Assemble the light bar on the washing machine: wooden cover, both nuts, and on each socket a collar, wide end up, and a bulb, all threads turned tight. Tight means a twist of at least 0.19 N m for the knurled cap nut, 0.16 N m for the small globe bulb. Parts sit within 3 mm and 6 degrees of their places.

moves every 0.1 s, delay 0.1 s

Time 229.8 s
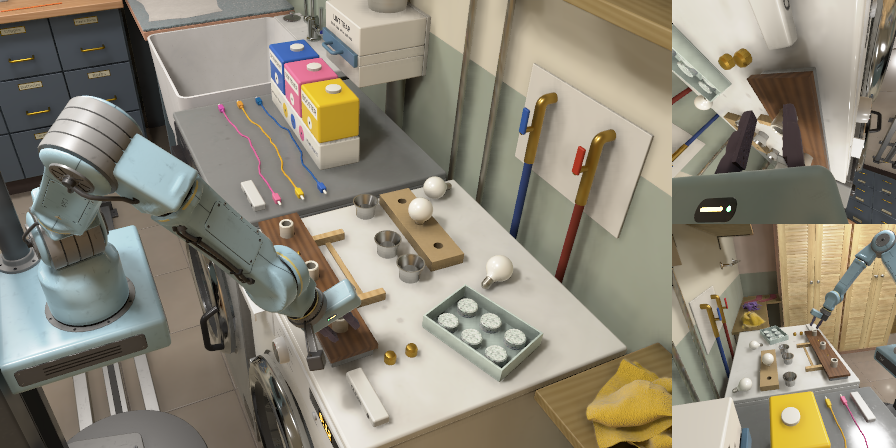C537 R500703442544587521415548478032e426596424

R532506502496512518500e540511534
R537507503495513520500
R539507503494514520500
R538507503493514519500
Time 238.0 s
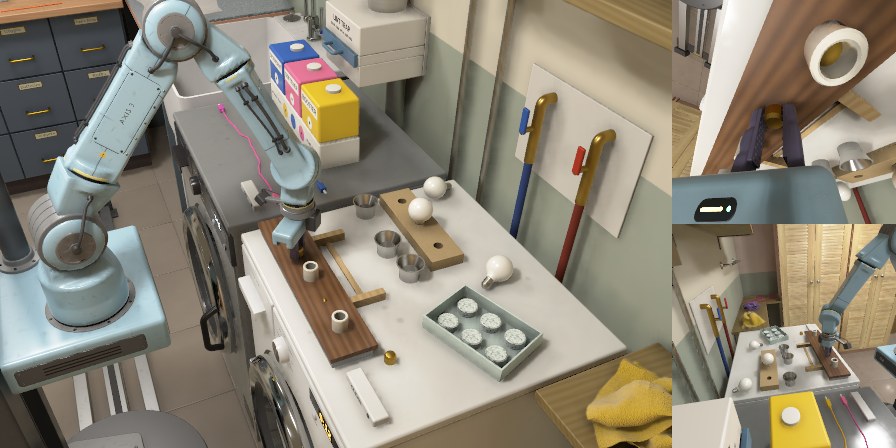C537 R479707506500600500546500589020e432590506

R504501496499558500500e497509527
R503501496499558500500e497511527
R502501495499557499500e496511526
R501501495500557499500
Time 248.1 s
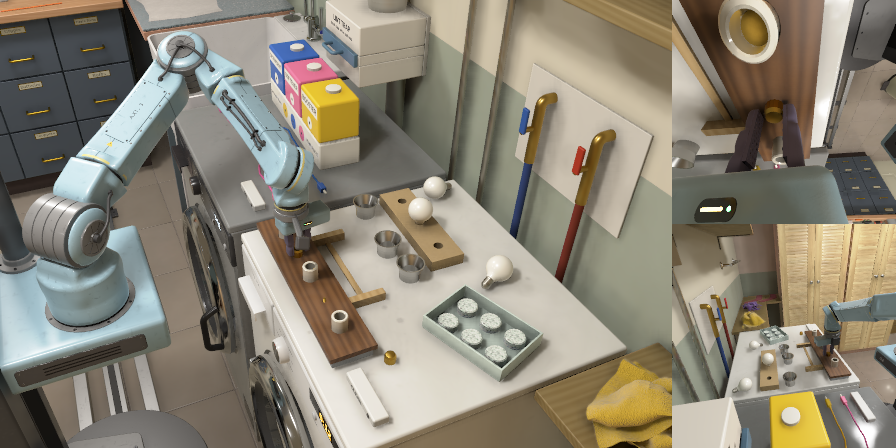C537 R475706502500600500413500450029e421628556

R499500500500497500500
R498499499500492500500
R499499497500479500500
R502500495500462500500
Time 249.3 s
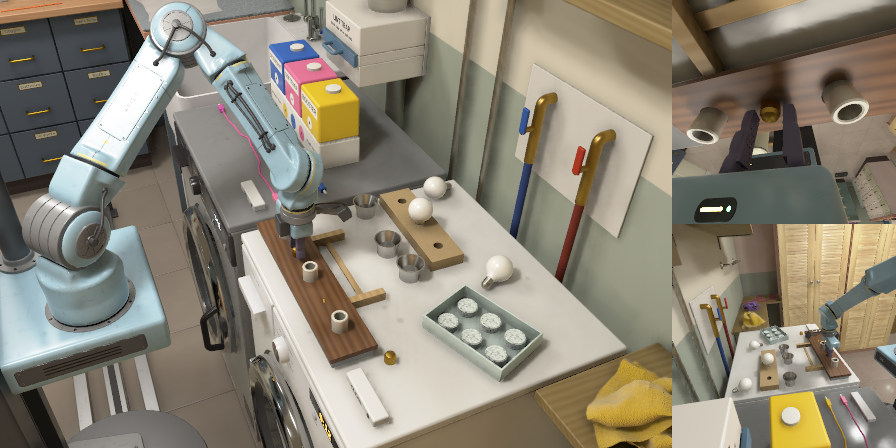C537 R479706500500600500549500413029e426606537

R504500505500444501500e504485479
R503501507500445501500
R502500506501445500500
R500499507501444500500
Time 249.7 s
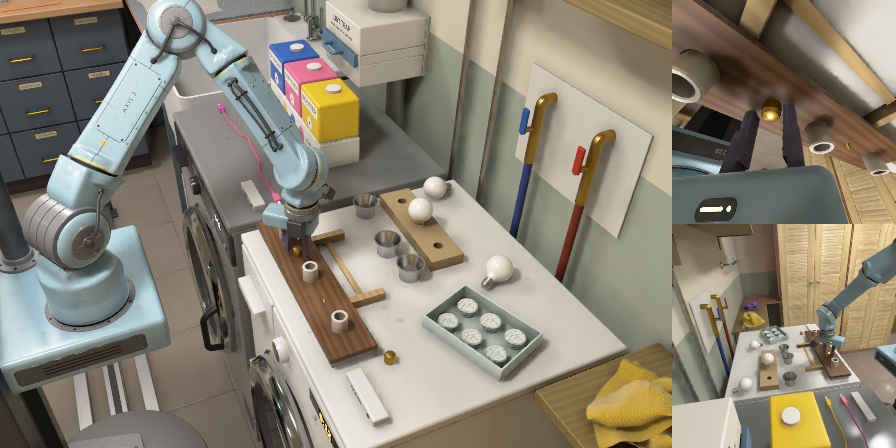C537 R481706502500600500597500478029e428599527

R498500506500445501500
R498500506500445501500
R497500506500445501500
R495500504501444500500
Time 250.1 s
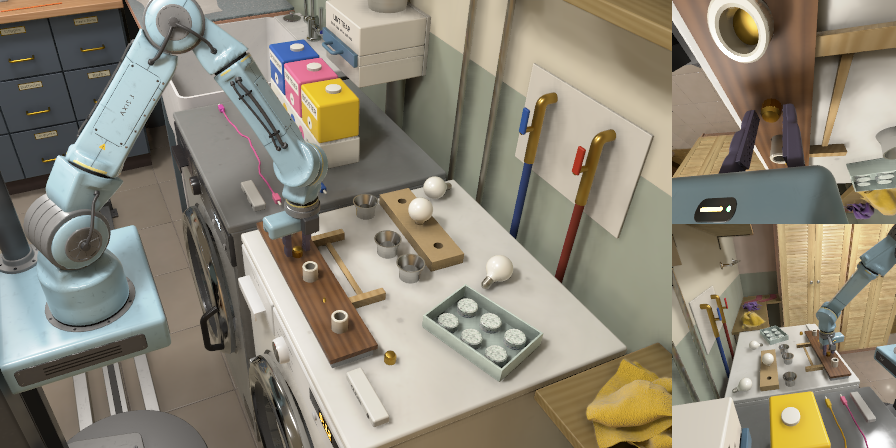C537 R481706505500600500582500557029e429593516

R494500503501445500500
R494500502500445501500
R493500502500445501500
R493500500500445500500
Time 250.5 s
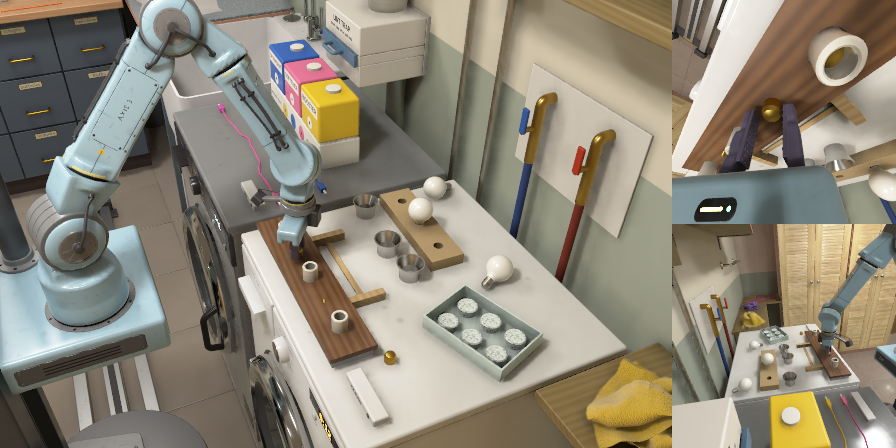C537 R478706506500600500512500599029e431589507

R493500497501445500500
R494500497501445500500e502496481
R495500496500444500500
R495500495500445500500
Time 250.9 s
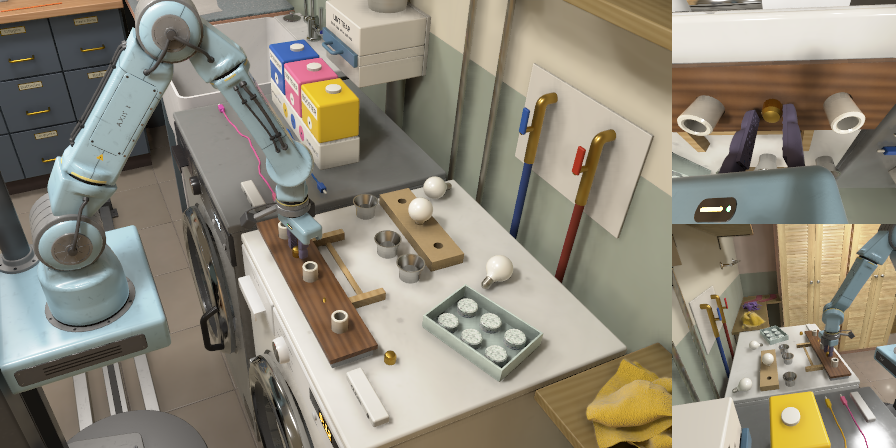C537 R476706505500600500435500576029e432587498

R498500494501445501500
R499499493501445501500
R499499495500454500500
R500500496500467500500
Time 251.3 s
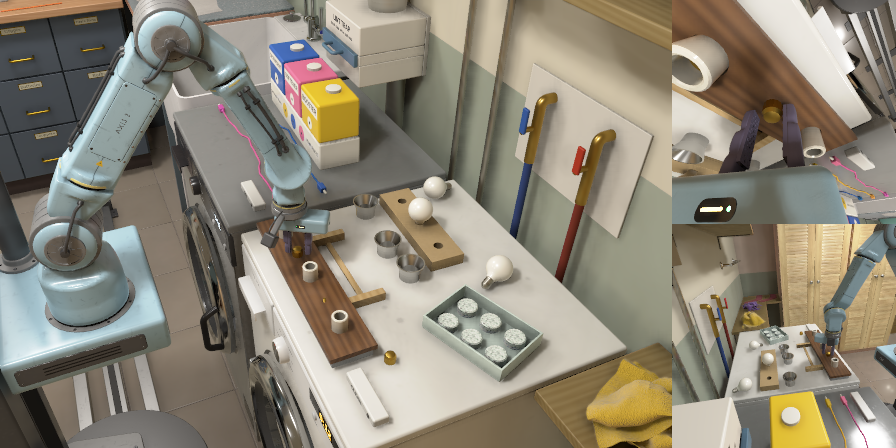C537 R474706503500600500400500503029e434586488

R501501498500481500482
R503500500
R503500501
R502500500501500500500
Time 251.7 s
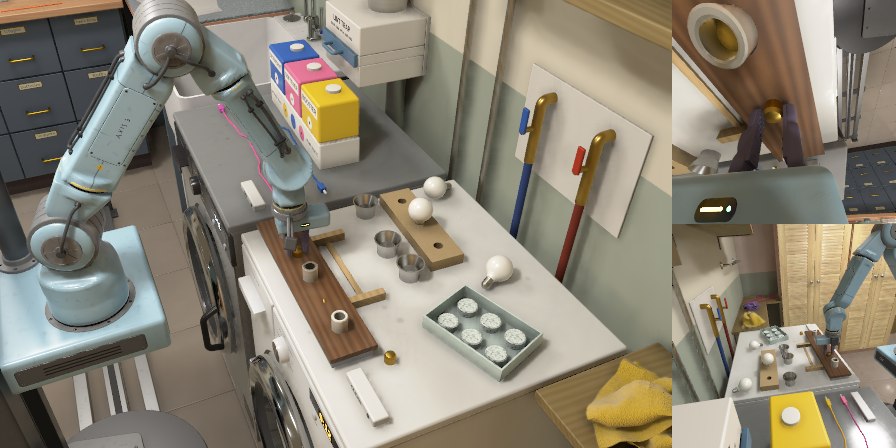C537 R475706502500600500404500470021e435587485

hold
hold
hold
hold
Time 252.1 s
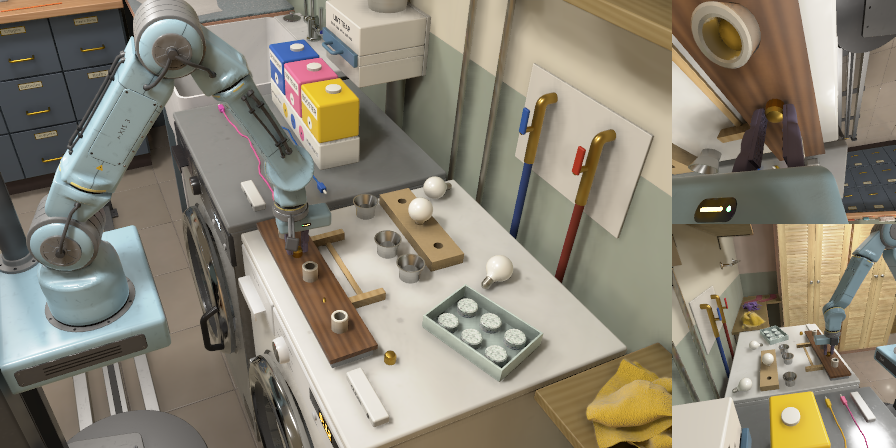C537 R475706502500600500405500470020e435587484

R500500501499509500500
R500500502499519500500
R500501503500534500500
R501501504500548500500
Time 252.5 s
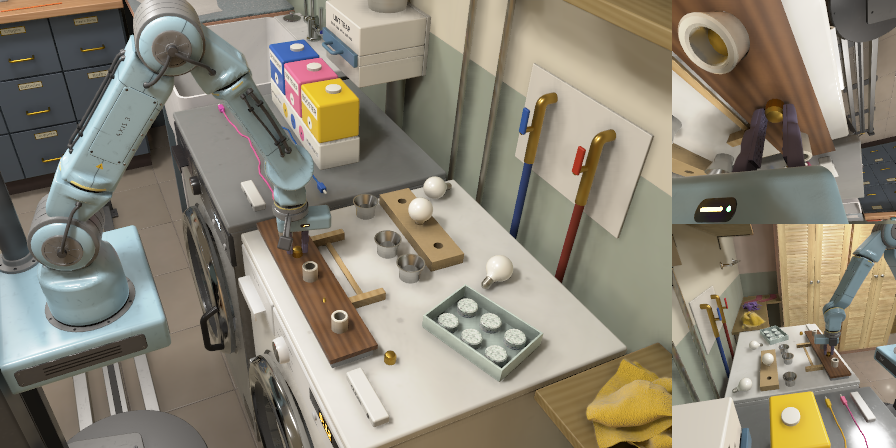C537 R475706503500600500401500489020e435587486

R502501504499555500500
R502501504499555500500
R503501504499556500500
R504501503499555500500
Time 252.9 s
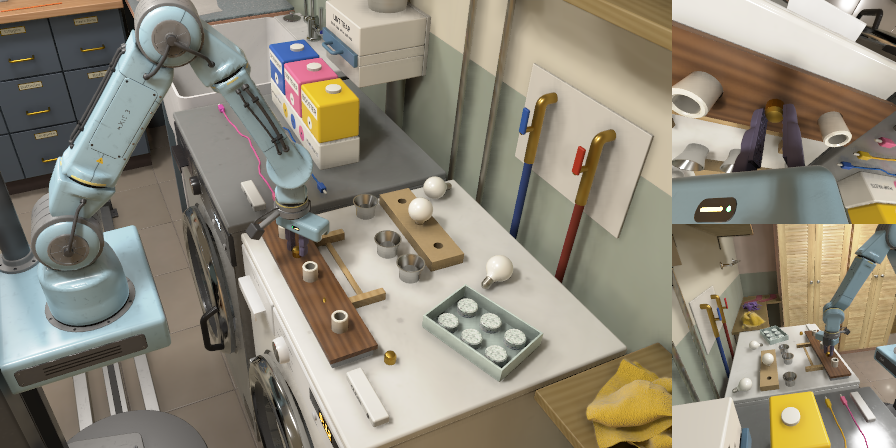C537 R476706504500600500423499564020e433587494

R504501502499555499500e496505526
R505501501499556499500
R505501500499556500500
R505501499499555500500
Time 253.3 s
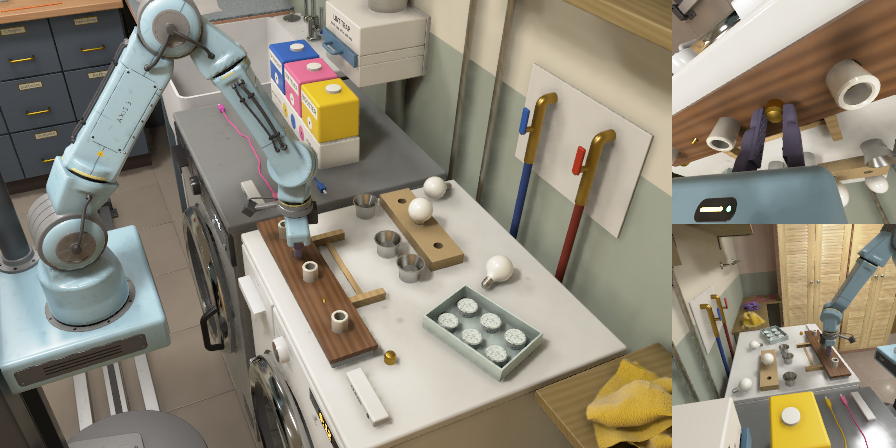C537 R478706505500600500496500600020e431588504

R505501498499556500500
R504501498499556500500
R503501497499555499500
R503501496499555499500
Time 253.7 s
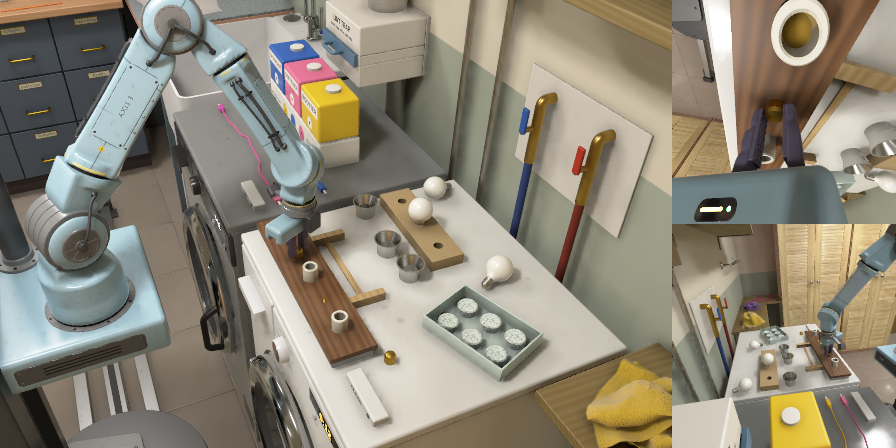C537 R479706505500600500571500570020e430592513

R502501495500555500500
R501501495500556500500
R500501495499555499500
R499501495499556499500
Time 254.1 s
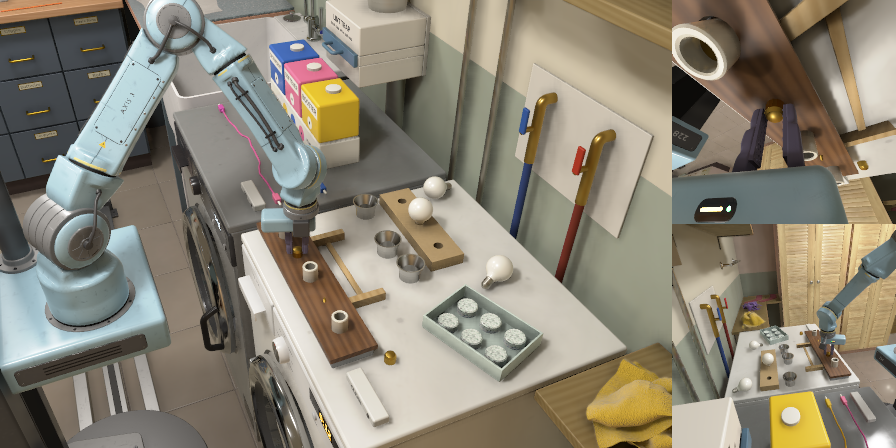C537 R480706503500600500600500495020e428596523

R498501496499555499500
R497501496500556499500e495521529
R496501497500555499500e495522529
R496501497499556499500e495523527
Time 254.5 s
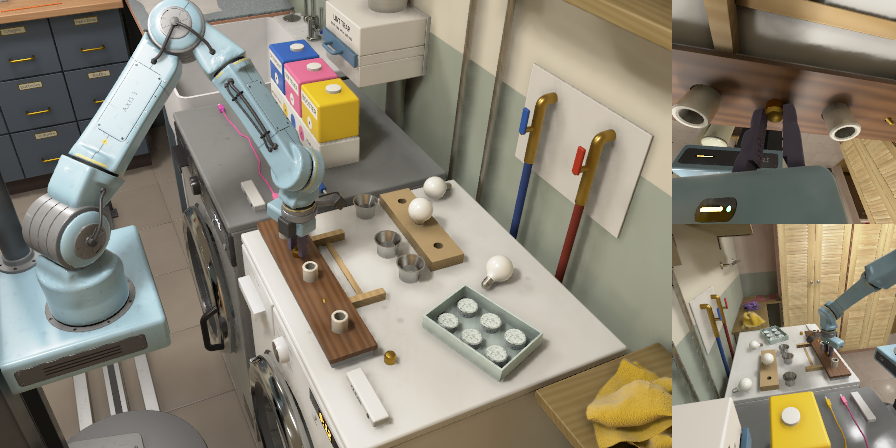C537 R479706501500600500563500423020e426603534

R495501498499555500500e495524526
R495501499499556500500
R495501500499556499500
R495501501499555499500
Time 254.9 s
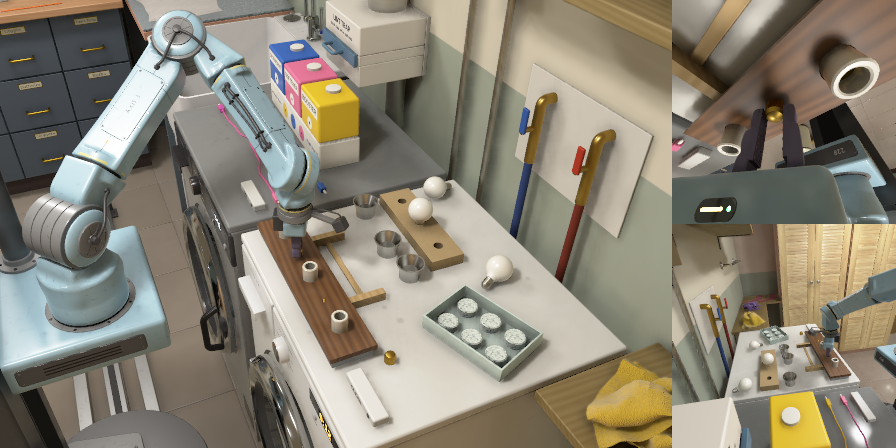C537 R477706501500600501485501401020e424614545

R496501502499555500500
R497501502499552500500
R498501502499540500500e497528518
R499501501499526500500e498529517
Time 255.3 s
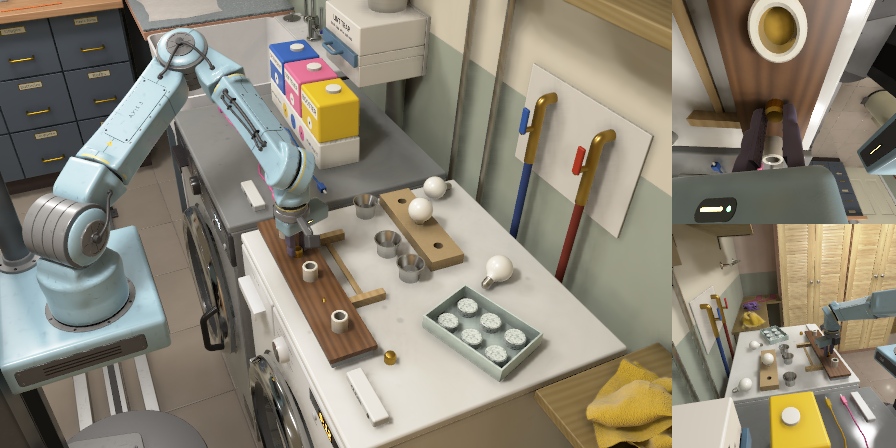C537 R476706502500600501420500440020e422626555

R499501500499513500500
hold
hold
R500501499500500500510
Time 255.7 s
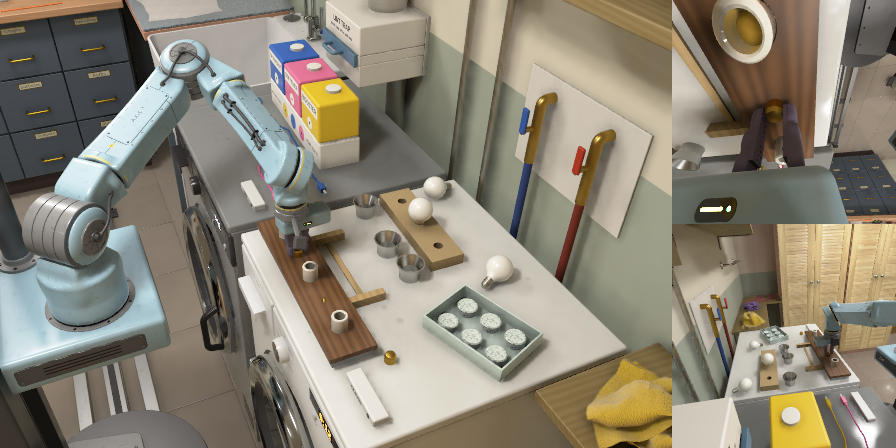C537 R475706502500600500411500454020e421633559

R500501499500500500509
hold
R500500500
R500500500500499500500
R499500500500495500500
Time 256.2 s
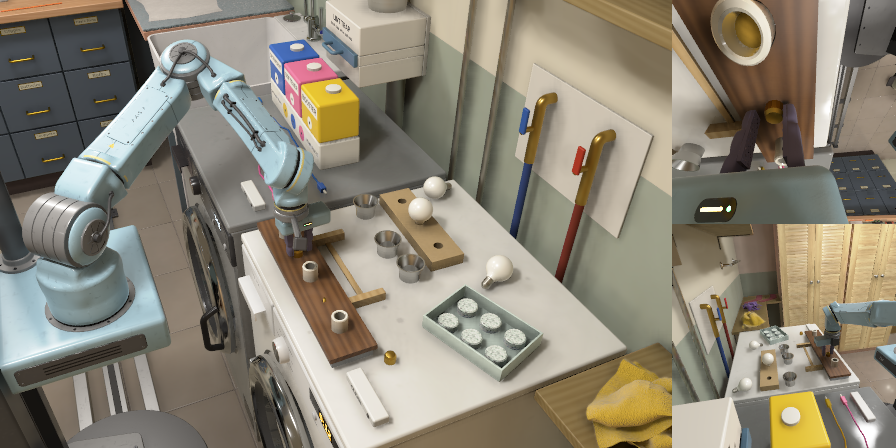C537 R475707502500600500411500454029e421633559

R498499498500488500500
R499499496500471500500
R502500496500456501500
R505500496500448501500
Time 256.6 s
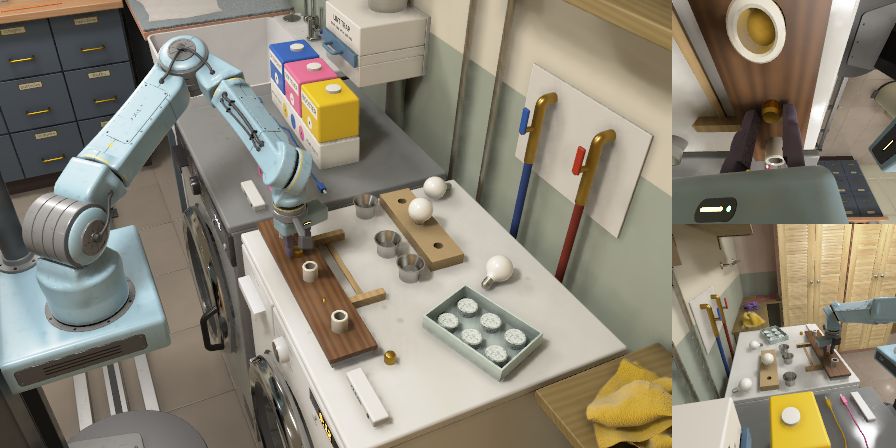C537 R475706501500600500423500436029e421629557

R506500497501445501500
R507499498501444501500
R507499499500445500500
R506500501500445500500
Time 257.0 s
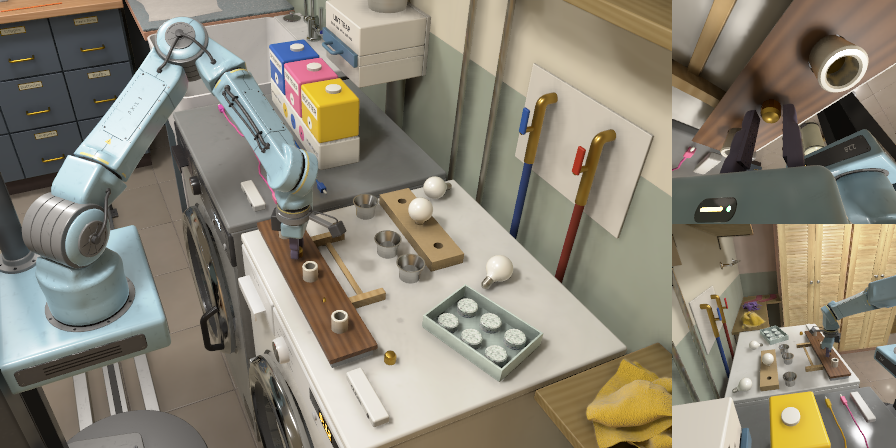C537 R477706500500600500494500400029e424617548

R506500502501445501500
R506500503501445501500e505480477
R505500504500444501500
R503500506500444501500
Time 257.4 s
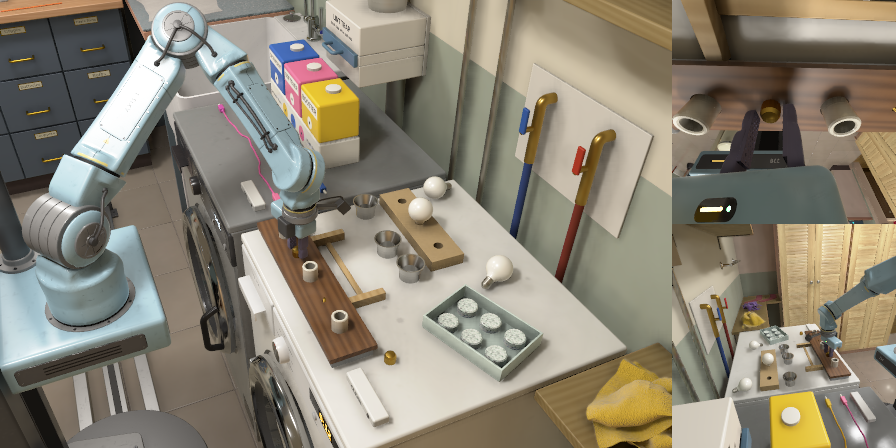C537 R480706501500600500569500428029e426607537

R503500506501445501500
R502499506501445500500
R500500507500445500500
R498500507500445501500
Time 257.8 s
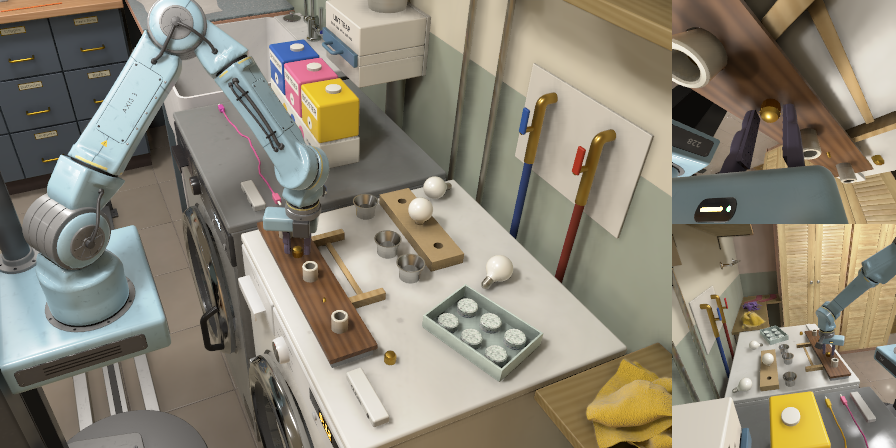C537 R481706503500600500600500503029e428599527

R497500506500444501500
R496500505501445501500
R495500504501444501500
R494500503500444500500
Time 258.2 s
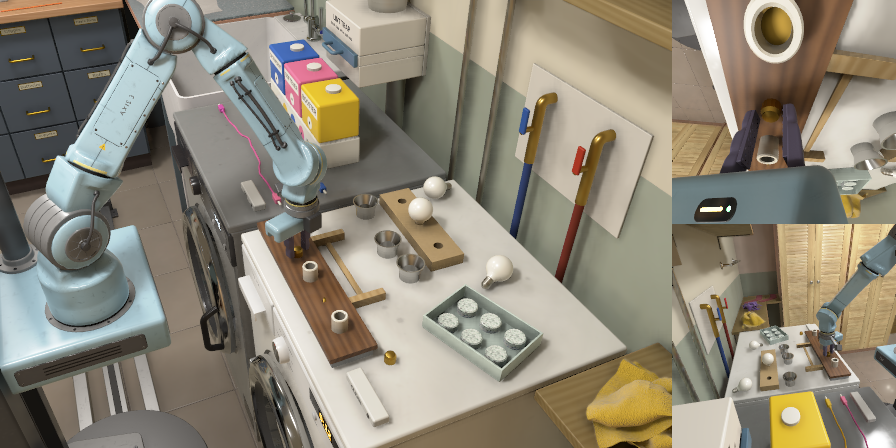C537 R480706506500600500566500576029e429593516

R493500502500445500500e501492481
R493499501501445500500e501493481
R494500499501444501500e502494479
R494500498500444500500e503494478
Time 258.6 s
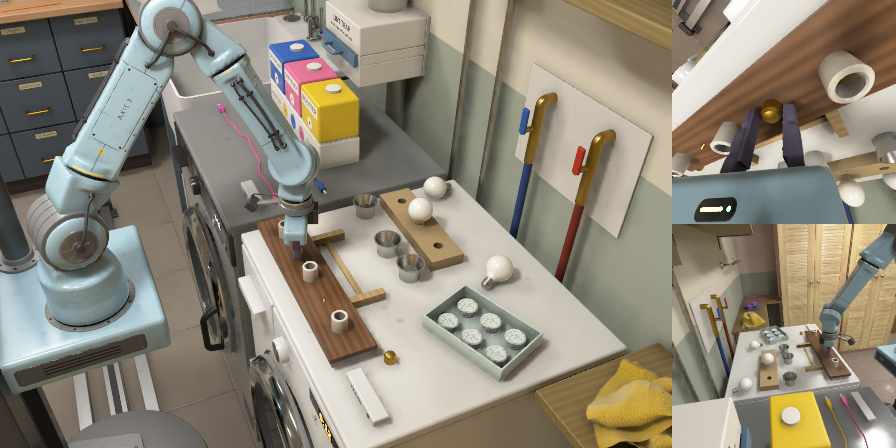C537 R477706507500600500488500599029e430589507

R494500497500445500500e504495478
R495499496501445500500e504495478
R496500494501445501500e504497478
R497500494500445500500
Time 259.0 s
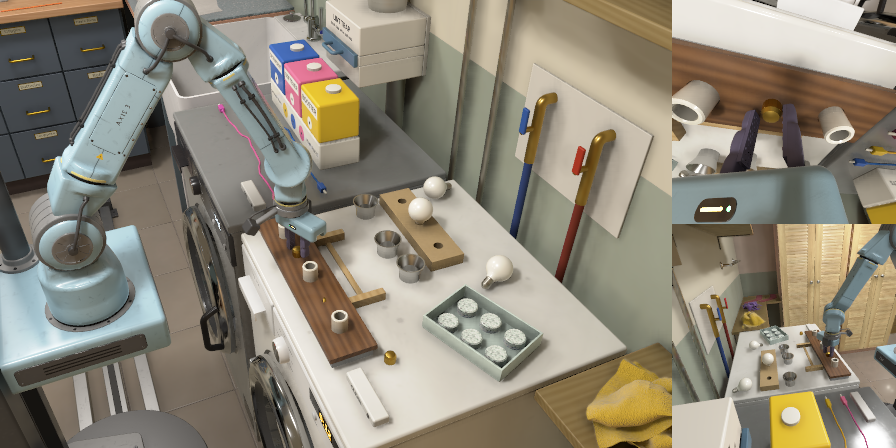C537 R475706505500600500418500558029e431587498

R499500494500448500500
R500500495501461500500
R501500497501475500483
R501500499500488500500
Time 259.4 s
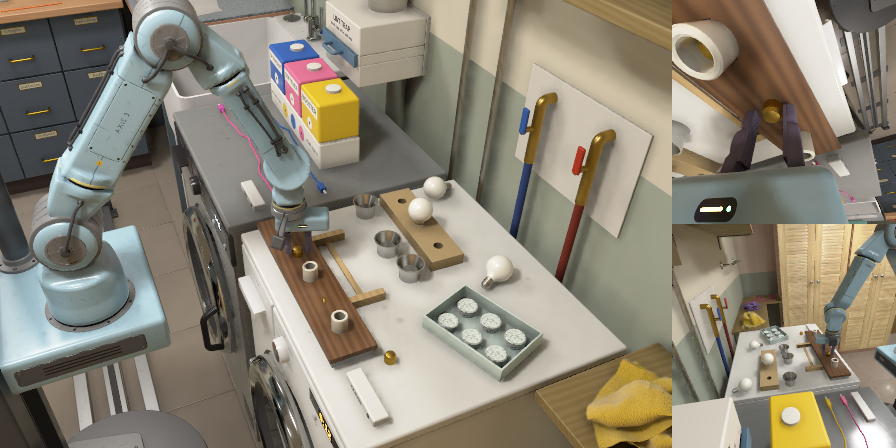C537 R475706503500600500401500488029e433586489

R503500501
R502500501500500500500
hold
hold
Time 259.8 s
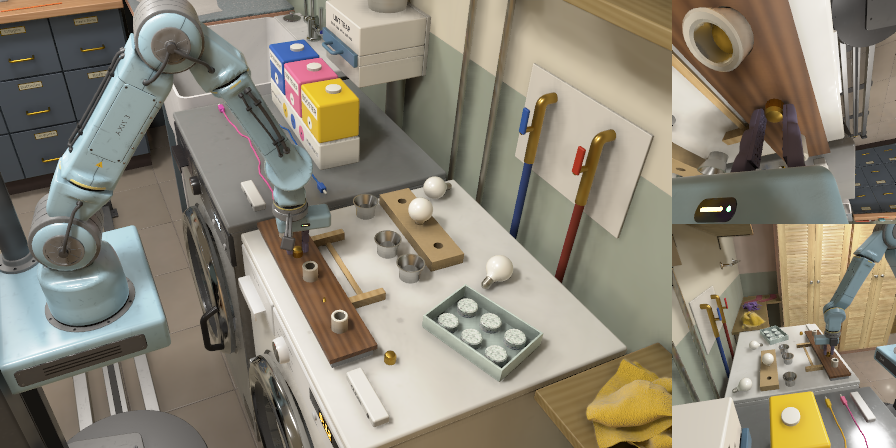C537 R475706502500600500403500477020e434587488

hold
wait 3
R500500502500509500500
R500499503500520500500
R500500504500536500500
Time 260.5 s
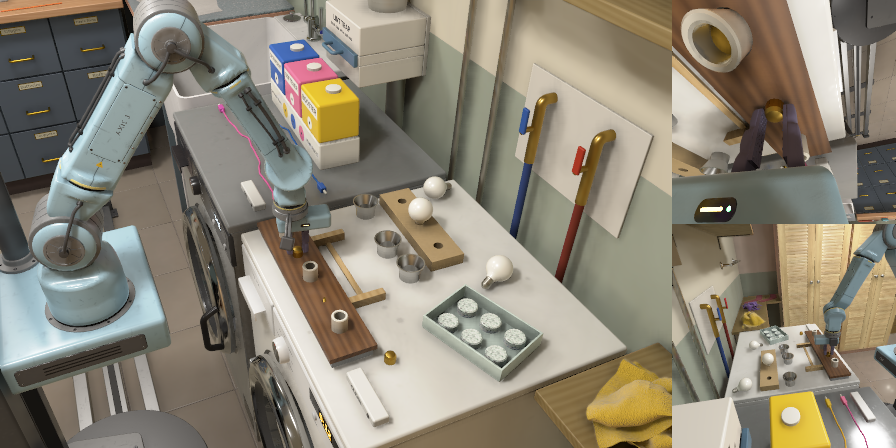C537 R475706503500600500402500482020e434587489

R501501504500549500500
R502501505499556500500
R502501504499557500500
R503501504499557500500
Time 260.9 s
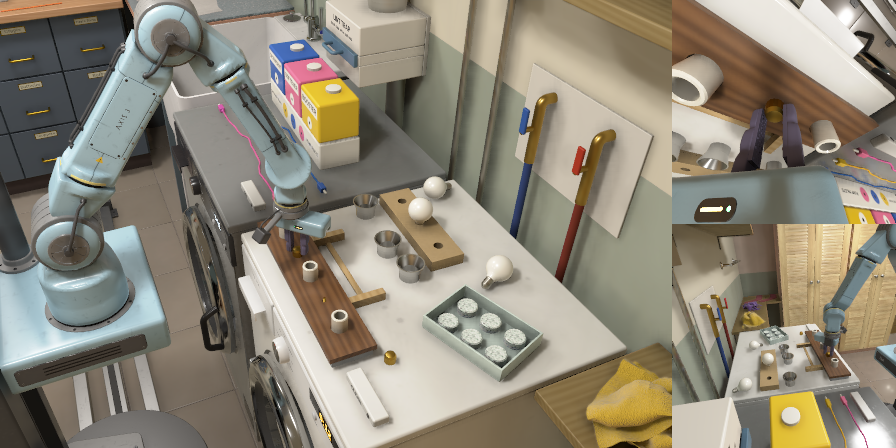C537 R475706504500600500412500547020e432587496

R504501503499557500500
R505502502499557500500
R505502501500557499500e497508526
R505503500499558499500e497509527
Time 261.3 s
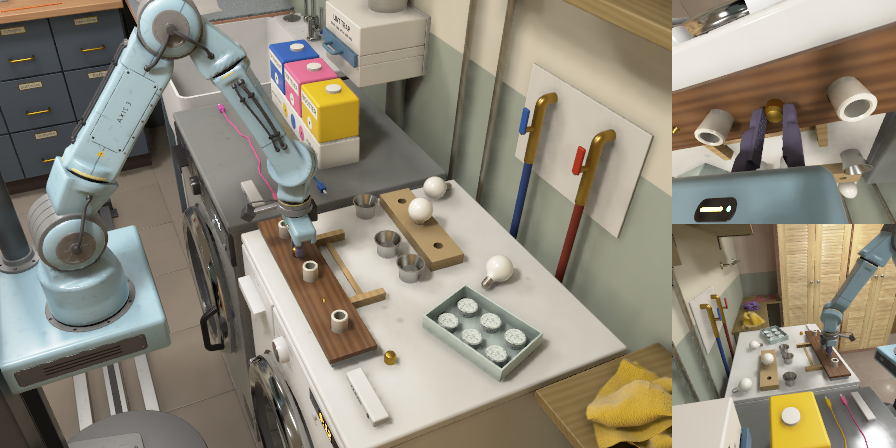C537 R477706506500600500477500597020e430589505

R505504499499557500500e499511525
R504505498500557500500e500512524
R504505497500557500500
R503505496499557500500
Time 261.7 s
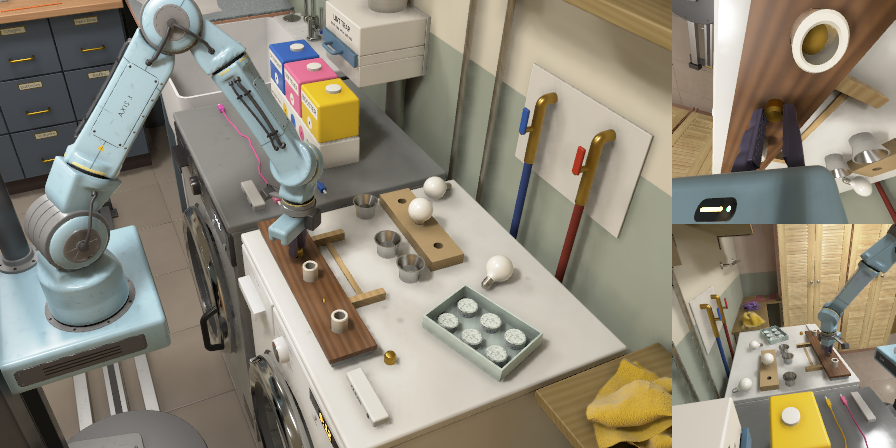C537 R479706506500600500559500581020e429593516

R503505495499557500500
R501506495500557499500
R500506495500554499500
R500506496499542499500
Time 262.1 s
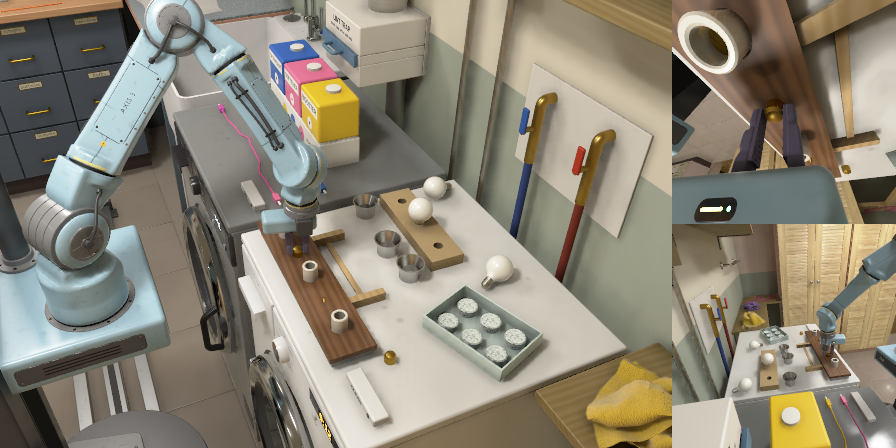C537 R480706504500600500600500509020e427598526

R500506498499527500500
R500505499500514500500
R500504499
hold
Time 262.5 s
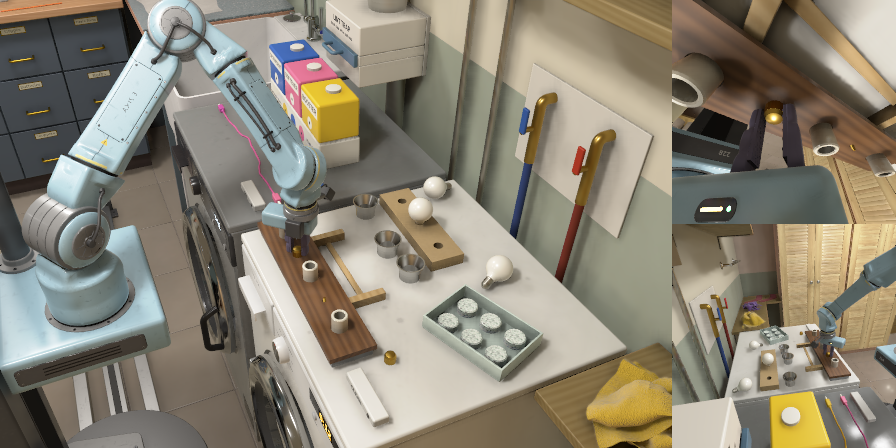C537 R480707503500600500594500465021e427602532

hold
R499505498500519500500
R498506497499538500500
R497507497499545500500
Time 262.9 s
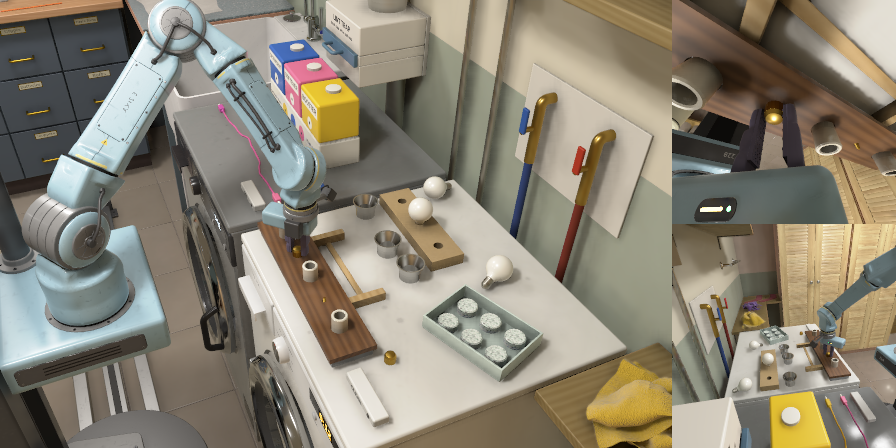C537 R480707503500600501589500455021e427603533

R497506498499542499500
R498506499500527499500e499517516
R498505499500511500500e501510509
R499505500e502504503
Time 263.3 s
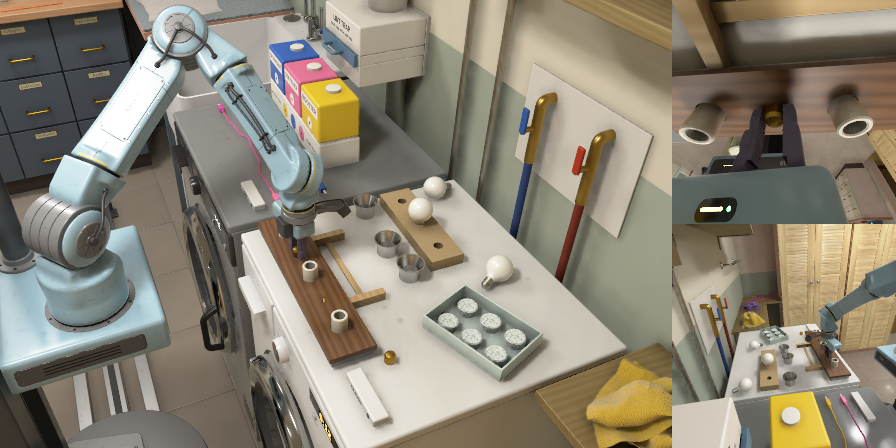C537 R479708502501600500551500414021e426610541

hold
R499504500499500501510
R499503500499500501505
R499500500500500500506
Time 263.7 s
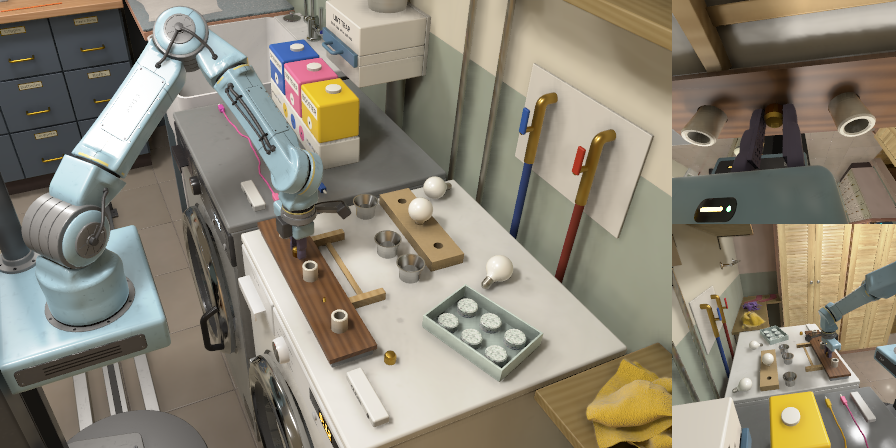C537 R479708502500600500549500413023e426611542

R499499500500499500500
hold
R500499499
R501498498
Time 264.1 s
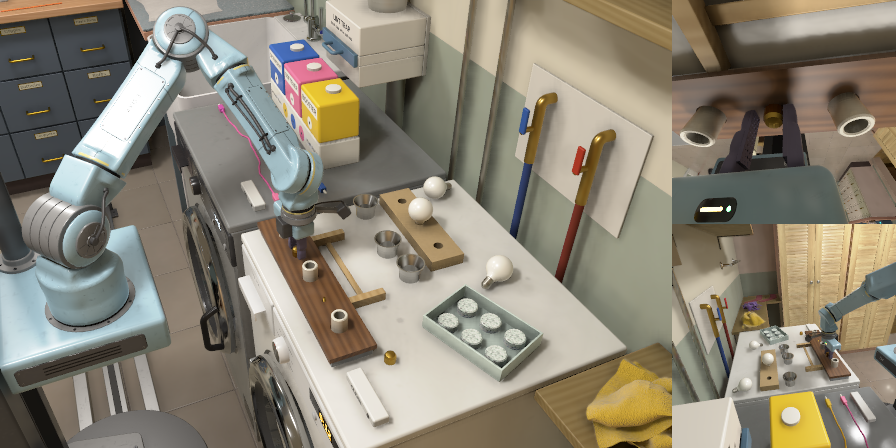C537 R479708502500600500550500413029e426611542

R501495497
R500491498500500500503
R500484499500499500500
R502479499500496500500
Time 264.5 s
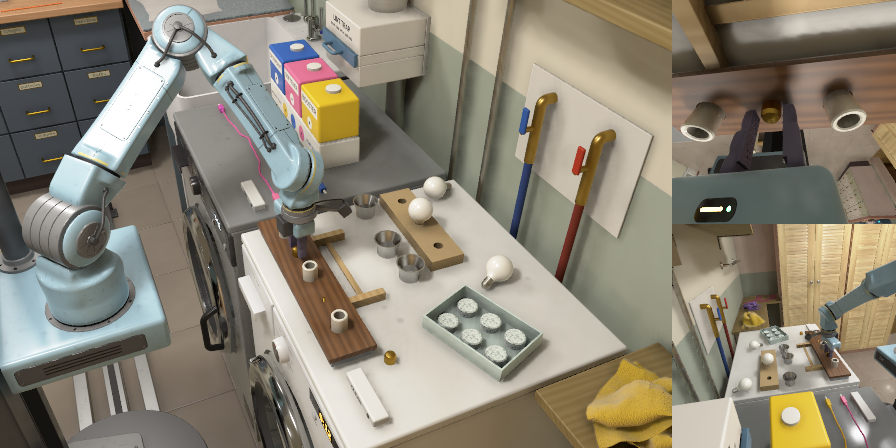C537 R479706501500600500550500413030e425609541

R507484494500485500500
R512492489500472501500
R517498484500460501500
R520500481501451501500
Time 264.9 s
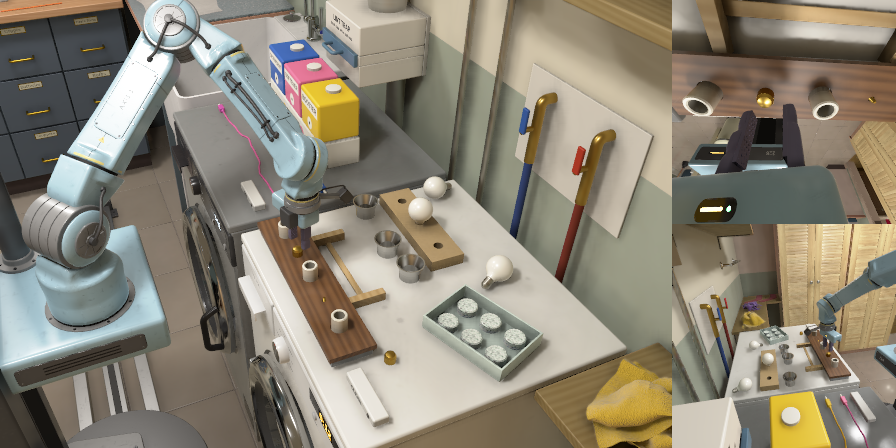C537 R482699498500600500568500427032e425603535

R521500480501446500500
R521500480501445500500
R518500481500445500500
R517500481500445501500
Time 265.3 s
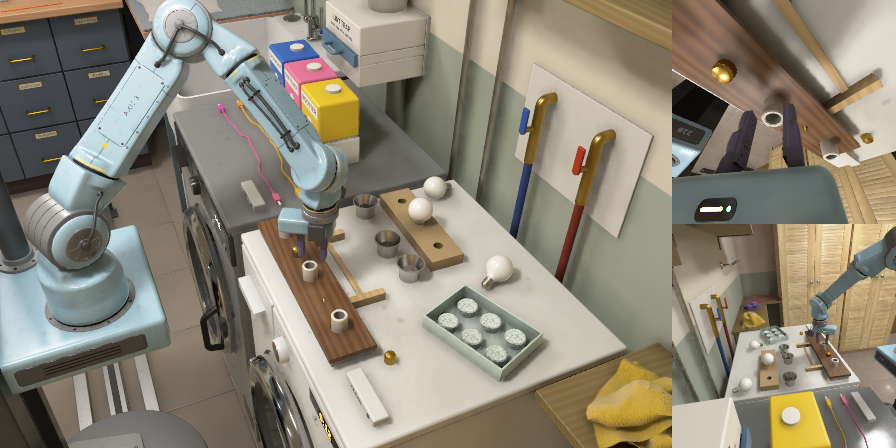C537 R491699490500600500600500495032e434597518

R515500481500446501500
R514500480501446500500e512497468
R513500479501446500500
R512500478500445500500
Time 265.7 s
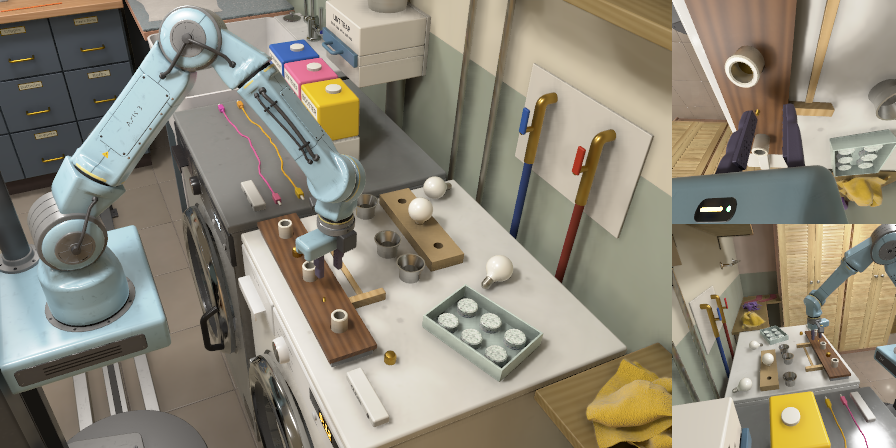C537 R498699482500600500572500569032e440595503

R511500477500445500500
R510500475501446500500
R510500474501446500500
R511499472500445500500
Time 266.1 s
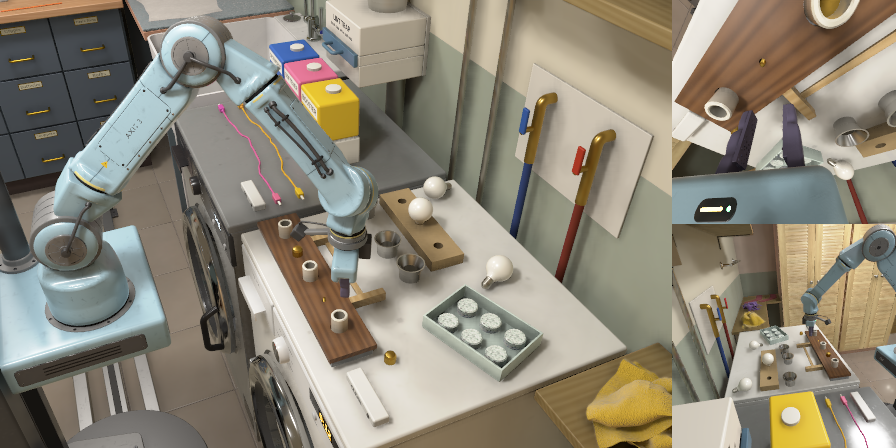C537 R503699472500600500498500600032e444594488

R511500471500445500500
R512500469501445500500
R513500469501447500500
R513500469501448500500
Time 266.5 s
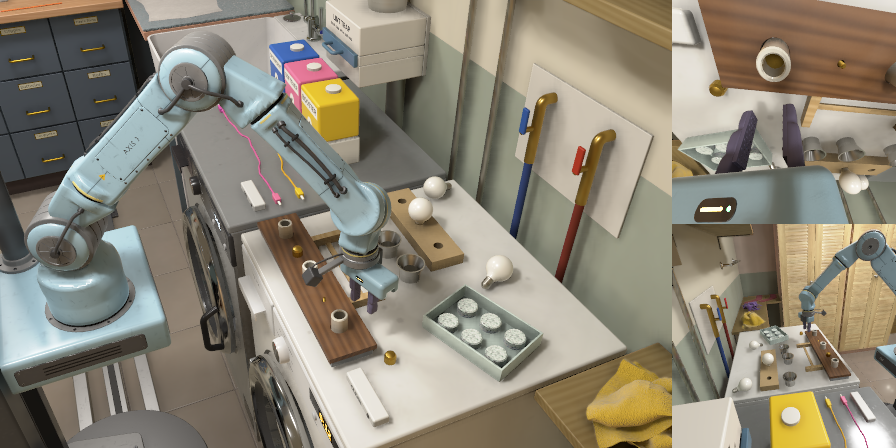C537 R508699459500600500425500567032e447596472

R514500468501448499500e505510468
R515501468500449499500e506512469
R515501472500454500500e506513471
R513503477500463500500
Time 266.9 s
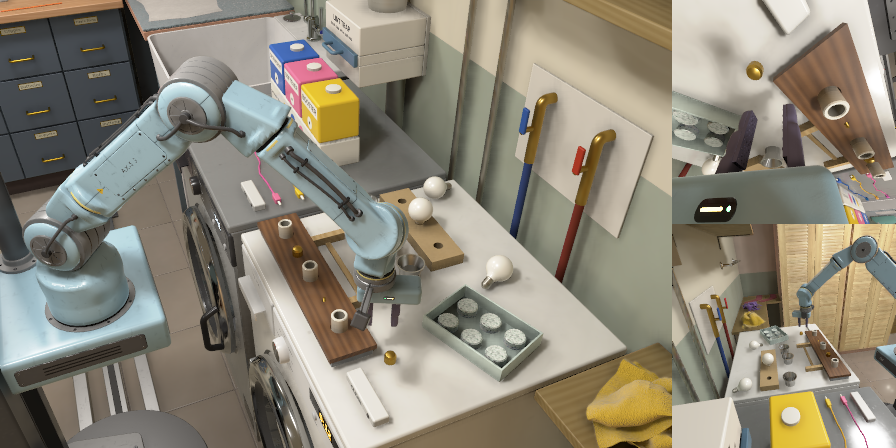C537 R514699445500600500400500495032e450600457

R509511486501476499500
R504520494501489500500
R501520499500497500500
R500514500
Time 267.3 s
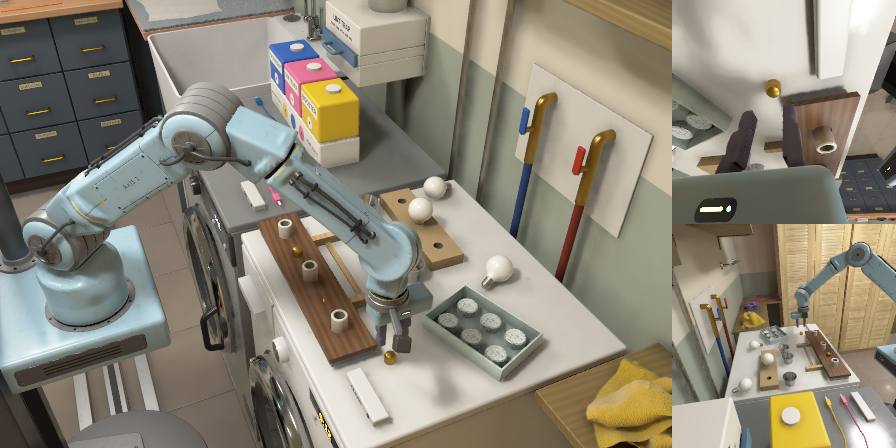C537 R518703438500600501409500459032e453606449

R499507500
R500503500
hold
hold
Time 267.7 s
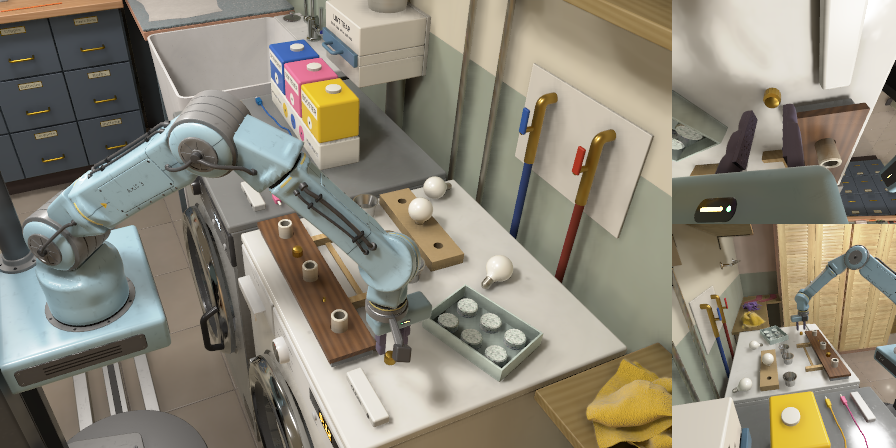C537 R518707438500600500409500458032e454608449

R500501500
R500503500
R501509500
R502513501
R502515501
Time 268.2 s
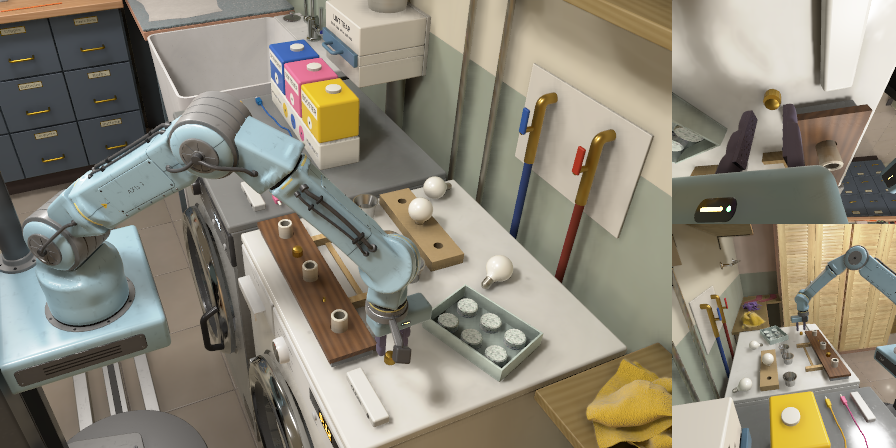C537 R519709438500600500409500458032e455609449

R501515501
R501510501
R501505501500500500480
R500502500
